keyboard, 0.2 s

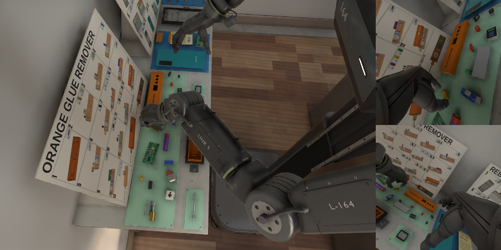R 25 543 524, -1 98 -21, -100 0 7, 81, tips 13 -10 103, 18 89 104, 3 90 105, -11 90 102, -24 88 86. L -88 664 330, -11 98 -18, 83 0 -55, 17, tips 13 -19 105, 13 -60 106, 5 -36 62, -8 -34 55, -18 -33 50. Base. Camera 687, 2 89 45, 100 -2 0

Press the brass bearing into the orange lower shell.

L> r16 s1 i2 l1
